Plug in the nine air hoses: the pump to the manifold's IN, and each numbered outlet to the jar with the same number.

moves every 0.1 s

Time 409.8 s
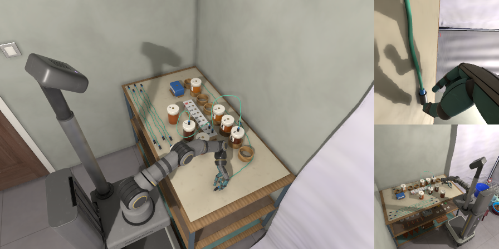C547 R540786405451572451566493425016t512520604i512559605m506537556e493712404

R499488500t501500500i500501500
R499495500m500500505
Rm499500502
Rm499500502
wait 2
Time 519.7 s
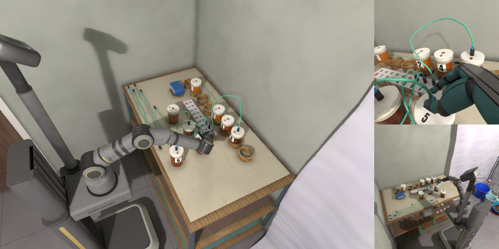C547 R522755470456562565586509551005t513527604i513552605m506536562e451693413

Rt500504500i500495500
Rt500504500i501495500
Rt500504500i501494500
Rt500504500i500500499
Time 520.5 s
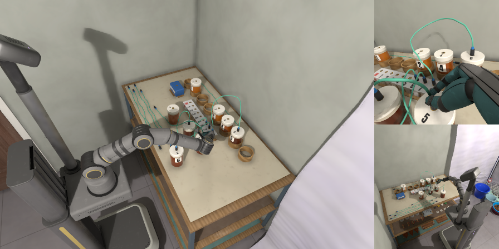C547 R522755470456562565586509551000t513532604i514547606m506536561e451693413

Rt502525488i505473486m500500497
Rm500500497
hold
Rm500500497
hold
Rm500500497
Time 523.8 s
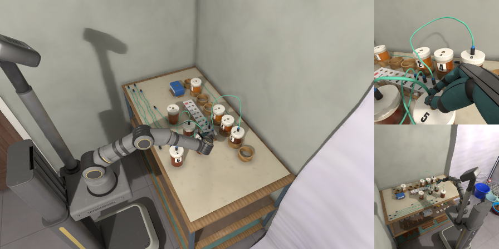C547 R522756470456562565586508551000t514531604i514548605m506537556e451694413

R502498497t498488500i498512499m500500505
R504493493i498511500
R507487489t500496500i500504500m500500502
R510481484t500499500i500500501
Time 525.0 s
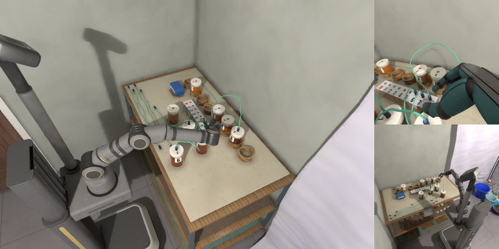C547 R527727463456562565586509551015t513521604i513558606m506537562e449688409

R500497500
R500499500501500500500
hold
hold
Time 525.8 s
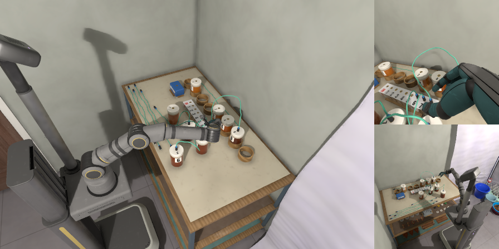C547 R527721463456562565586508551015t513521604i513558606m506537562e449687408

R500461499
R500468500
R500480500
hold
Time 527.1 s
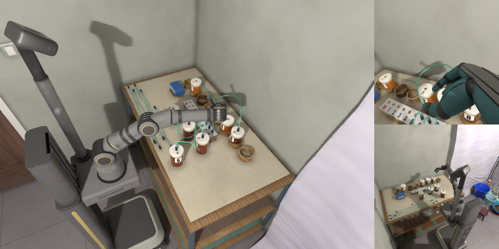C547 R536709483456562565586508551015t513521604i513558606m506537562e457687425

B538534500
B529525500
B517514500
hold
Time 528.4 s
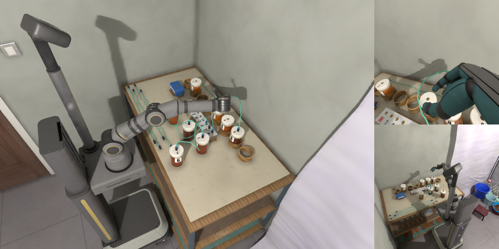C547 R541710496456562565587510549015t513521604i513558606m506537562e463687440

R499528529493511507500
R496540540490515509500e489493521
R490550550487519508500e484489526
R480558558485520506500e478487529
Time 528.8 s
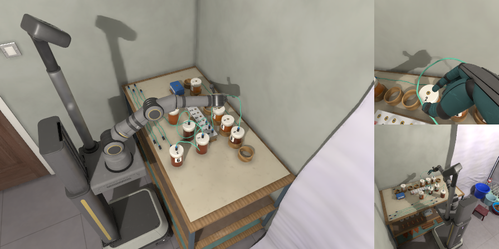C547 R540724510461565565592524531015t513521604i513558606m506537562e460685447

R468562563484520501500e472485533
R454562566485517496500e467484534
R439555568488513490500e462484533
R424546569494507486500e459484530
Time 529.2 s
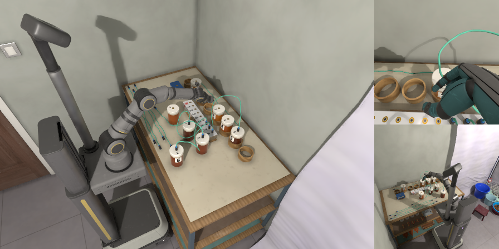C547 R524746533477577559597522509014t513521604i513558606m506537562e449680458

R409535569501500483500e457484525
R396524566508492483500
R384514561514485485500e458486516
R379507550517480490500e461488511
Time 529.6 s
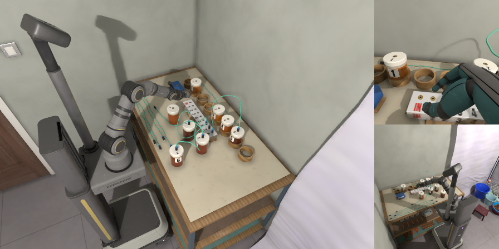C547 R488754556486575565598502519014t513521604i513558606m506537562e435674466

R378501538519477495500e465490507
R387498525518477500500e472492503
R404497514515480502500e479493501
R428497506511484503500e486495500
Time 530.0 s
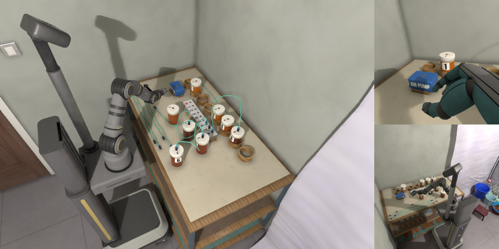C547 R449753565469561573590494543014t513521604i513558606m506537562e423671468

R456497502507490503500e492497499
R480498500
R495499499
hold
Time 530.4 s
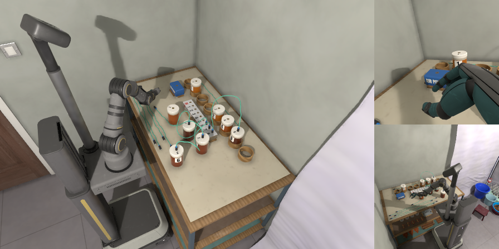C547 R441753565463557573587494549014t513521604i513558606m506537562e421671468

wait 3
R502499499
R503499499
hold
hold
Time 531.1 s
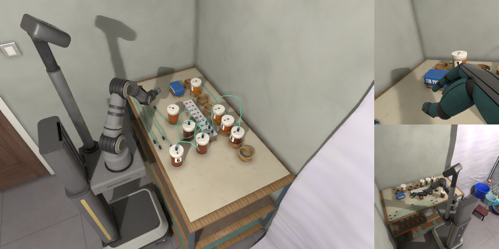C547 R441753565463557573587494549014t513521604i513558606m506537562e421670468

R501500499
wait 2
R501505499
R500515499500499500500
R500528499
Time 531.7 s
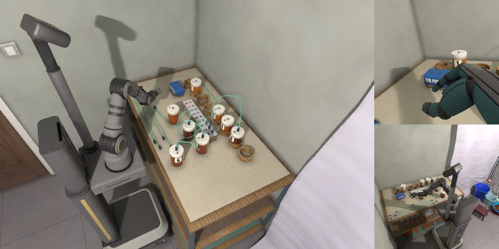C547 R441755565463557573587494549014t513521604i513558606m506537562e422671469

R500540499
R501544499
R501541499
R501532499
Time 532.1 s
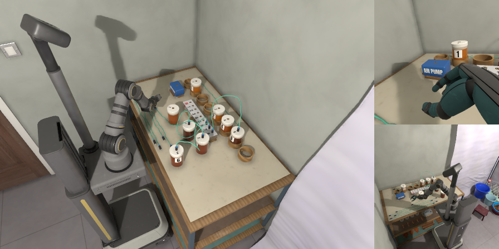C547 R441769565463557573587494549014t513521604i513558606m506537562e425680476

R500523498
R501514499
R501507499
hold
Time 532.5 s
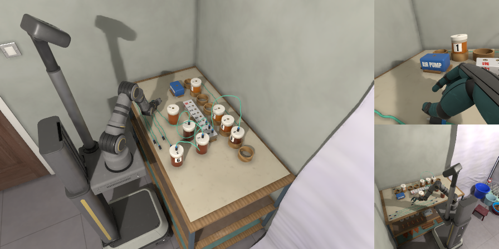C547 R441775565463557573587494549014t513521604i513558606m506537562e426684479

hold
hold
R501505499500497500500
R501512498500493500500e507510505
R502520498500488500500
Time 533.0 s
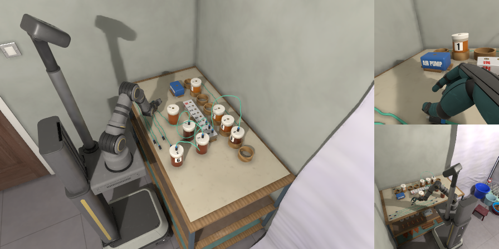C547 R441777565461557572585494552014t513521604i513558606m506537562e427686480

R503525498500486500500
R503529497500487500500
R502529497500490501500
R501524498500494501500
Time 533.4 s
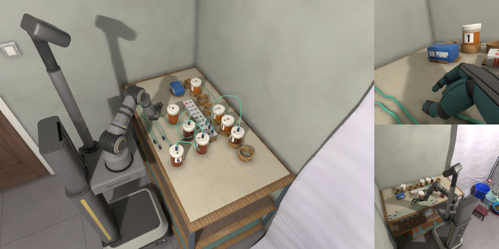C547 R442786564450558565576494564014t513521604i513558606m506537562e433694483

R501517499
R500511499501499500500
R501508499
hold
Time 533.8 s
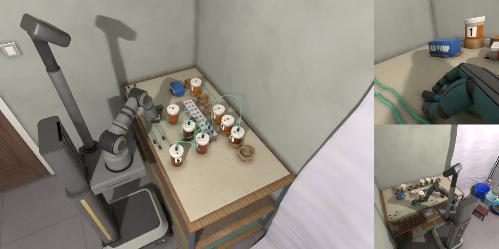C547 R442791564448557564575494566014t514521604i513558606m506537562e435698484

R500504500
hold
Rt496501501i500496500
Rt497503500i500494500
R499503500t497504500
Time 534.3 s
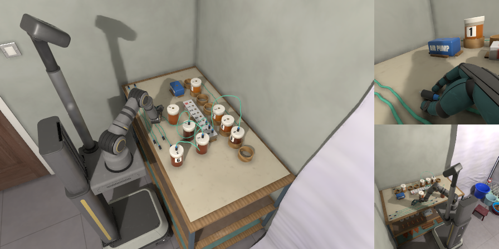C547 R442791564448557564575494566013t516521605i513557606m506537562e435699484

Rt497505500i500493500
Ri501492500
Rt497505499i501491499
Rt497506500i501490499
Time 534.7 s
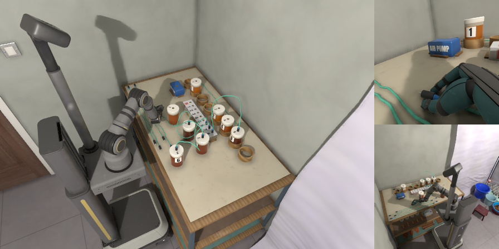C547 R442791564448556564575493566008t516524605i514552607m506537562e435699484

Rt497506499i501490498
hold
Rt497506498i501491497
Rt498516495i502482493m500500498
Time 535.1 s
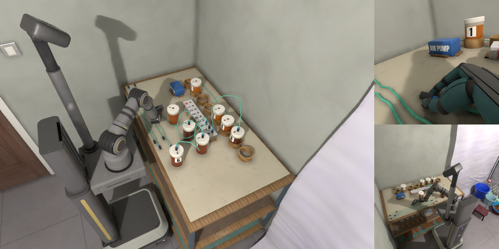C547 R442792564448556564575493566005t516525605i514548607m506537562e435699484

Rt499525490i504474488m500500497
Rt500527488i505473486
Ri506473486m500500497
Rm500500497
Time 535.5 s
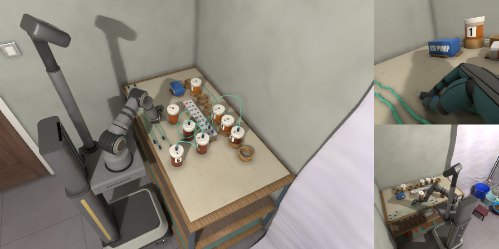C547 R442792564448556564575493566002t516527604i514547606m506537559e435699484

Ri505472485
Rm500500497
hold
hold
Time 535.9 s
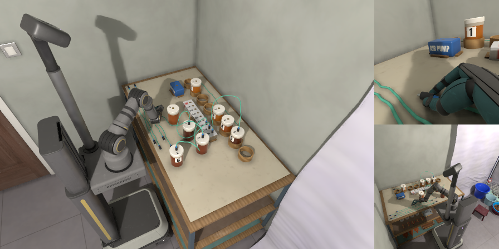C547 R442792564448556564575493566002t516527604i514547606m506537555e435699484

Rt500525489m500500498
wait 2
R500499499m500501498
R500492499498500500500
R502479499498500499500
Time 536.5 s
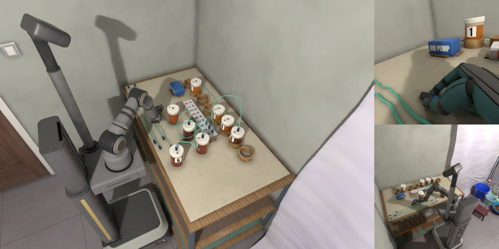C547 R442791564448557564575494566003t515527604i514547606m506538553e435698484

R504464498498501498500t500522491i504475488e490468488
R510451496496502495500t500515495i503482493
R515443493492504493500t499512496i502485494
R521441491489506490500t500515495i503482493
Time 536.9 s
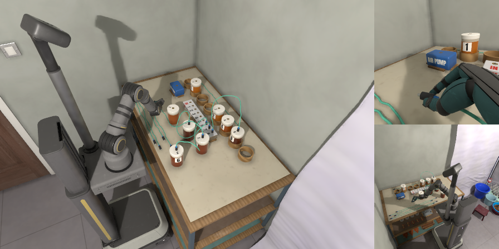C547 R445774562454564562576493564004t515527604i513547606m506538552e431685478

R525444488486508489500t500518494i504480491
R528449486485509488500t500521492i504478490
R530452484484509488500t501523491i505476488
R530456481483508487500t501526489i505474487
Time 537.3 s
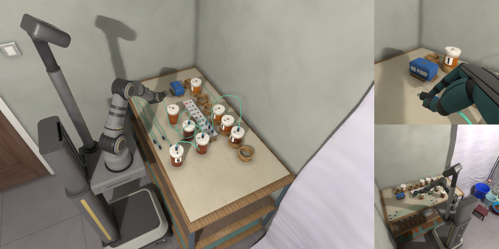C547 R455757557470580553582493557003t515526605i513546606m506538552e425671467

R530459480483509488500t502527488i505473486
R529464478483509488500
R529468477483509489500t502526489
R528473475482509489500
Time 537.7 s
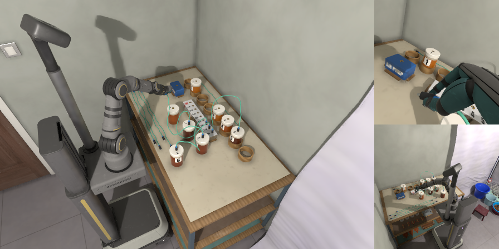C547 R466746549487592538586492550003t516527604i514547606m506538552e418665459

R528477473482509489500
R527480472482509489500
R526483471482509490500
R525484470482509490500
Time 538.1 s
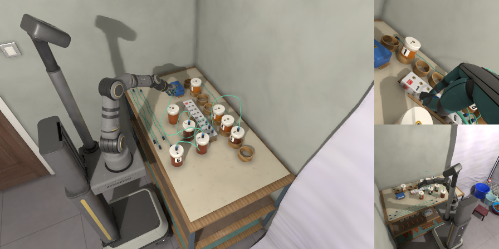C547 R475739539502598518590491542003t516527604i514547606m506538552e415663457

R524485469481509491500
R524486469481509491500
R526488471480508492500
R535487479479506493500e511508513
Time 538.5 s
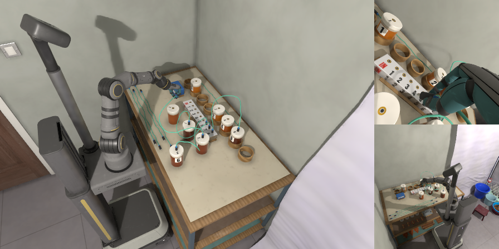C547 R484734528513599494593490535003t516527604i514547606m506538552e414663457

R545485488479503495500e519514522
R556486496479500496500t501520493i504479491
R561490502479497497500t500516495i503482493
R564496503479496497500t500519493i504480491
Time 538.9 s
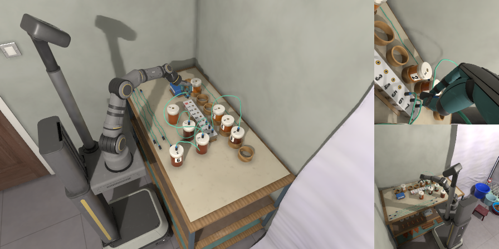C547 R503730526518594469593495537004t516527605i513547606m506538552e422669466

R564503504480496497500t501521492i505477489
R559517502483496497500t501524490i505475487
R551531501486496497500t501526489i505473486
R536547500490497497500
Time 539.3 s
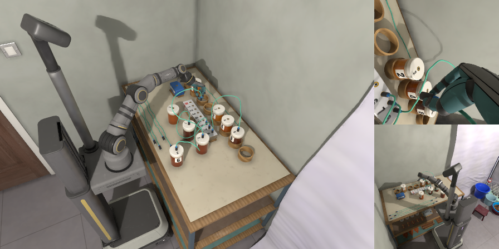C547 R523736526522585452591501542003t516527605i514546606m506538552e437686476

R523557500494498498500
R510563501i505473486
R505563500499499499500
R501556500500499499500
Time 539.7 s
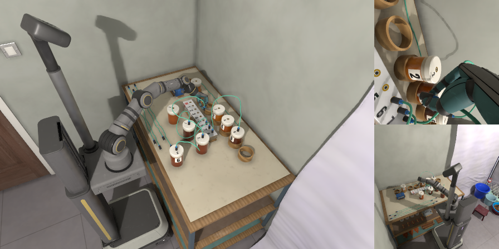C547 R527757527523582448590501543003t516527605i514546606m506538552e441698481

R501548499t501524490i505475488
R500536500t499517494i503482492
R500526500t499513496i502486495
R500514500
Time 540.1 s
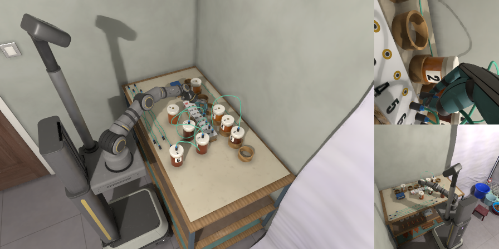C547 R527770527524582448590501543004t516527605i513547606m506538552e442705483

hold
hold
hold
hold
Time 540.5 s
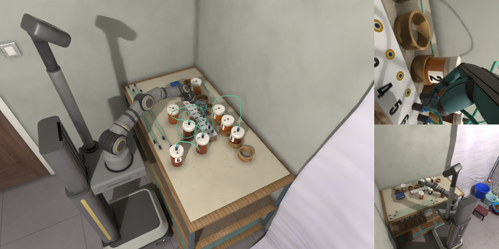C547 R527771527524582449590501543004t516526605i513547606m506538552e442706483

hold
R500499499
R499499499
hold
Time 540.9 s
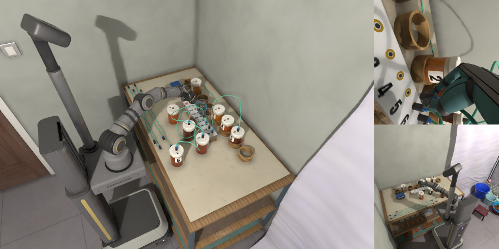C547 R527771527524582449590501543004t516526605i513547606m506538552e442706483

hold
hold
hold
R501505500500500502500
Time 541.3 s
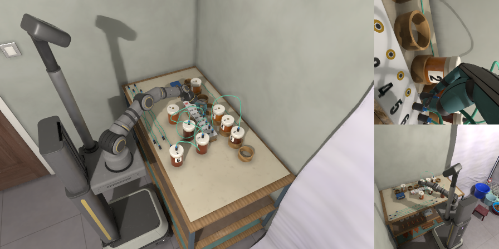C547 R526770527524582449590501543004t516526605i513547606m506538552e441705483

R502510500500500503500
R502513500500500503500
R501511499500500502500
R501508499
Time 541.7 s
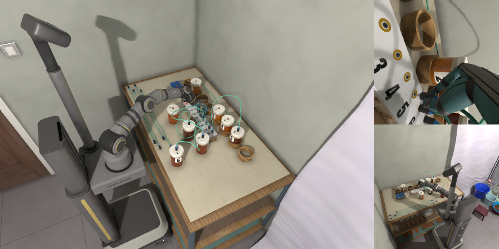C547 R527775527521583448590504543004t516526605i513547606m506538552e443709483

R501506499
R501505499
R500505499
hold
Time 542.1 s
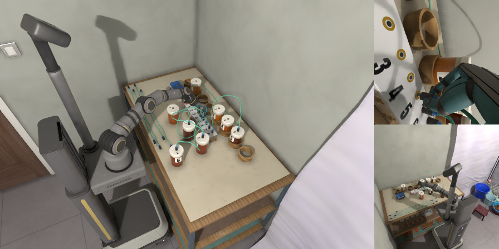C547 R527776527521583448590504543004t515526605i513547606m506538552e444710483

R500503499
Rt500514496i503484494
Rt501517494i504481492
Rt501519493i504479491
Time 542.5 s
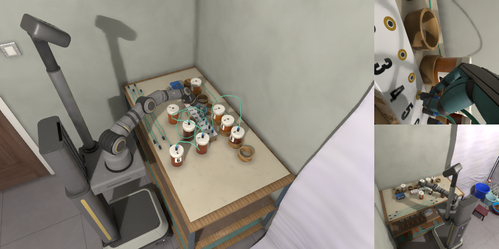C547 R527777527521583448590503543004t515526605i513547606m506538552e444711483

Rt502522491i505477489
Rt502524490i505475488
Rt503530486i507470483
R500502499t503532484i508467480
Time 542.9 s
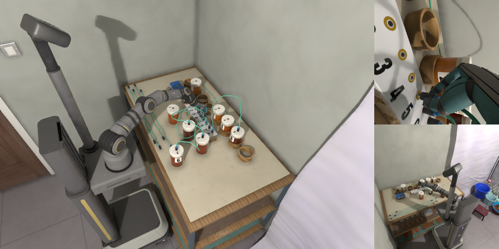C547 R527777527521583448590503543003t516527604i513547606m506538552e444711483

R500503499501500499500
R499504499t503532484
R499506498i508467479
R499508498500500499500
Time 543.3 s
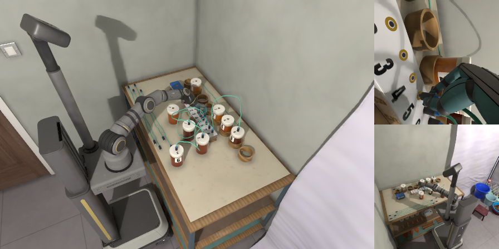C547 R527777527523583449590502543003t516527604i513547606m506538552e443710483

R500511497
R500511498
R500511498
hold
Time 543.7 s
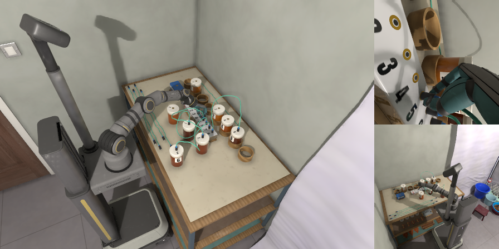C547 R527779527524583449590501543002t515528604i513547606m506538552e443711484

hold
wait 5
R500505498
R500503498
R500501499
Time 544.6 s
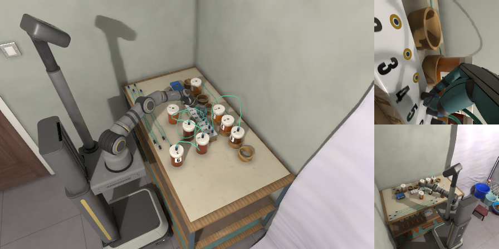C547 R527779527524583449590501543002t515528604i513547606m506538552e443711484

R500499499
hold
hold
hold
R500501499t501517494i503481492
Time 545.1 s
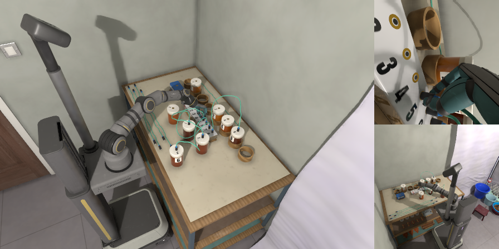C547 R527779527523583449590501543002t516528604i513547606m506538552e443711483

R501501499t499500500i500499500
Rt500499500i500501500
Rt500498500i499501500
R499498502t500498499i499501499
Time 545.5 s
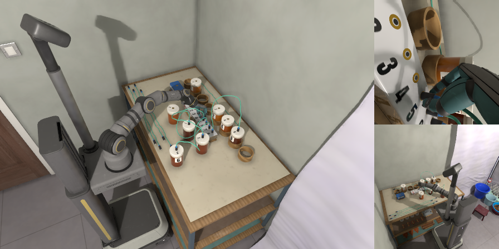C547 R527779527523583449590502543006t515525605i514549607m506538552e443711483

R497494505t500498499i499502499
R495487511t499492500i499510499m500499504
R493481515t498494500i499511498m500500504
R489470519t498497500i500508499m500499507
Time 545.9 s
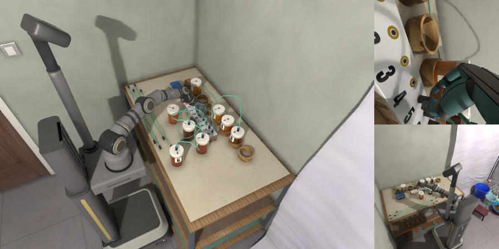C547 R525775530523583449590501543015t515520604i513556605m506537555e443712484

R486460519i500502500m500500504
R484450513m499500505
R483446506m499500504
R485450500t499501501
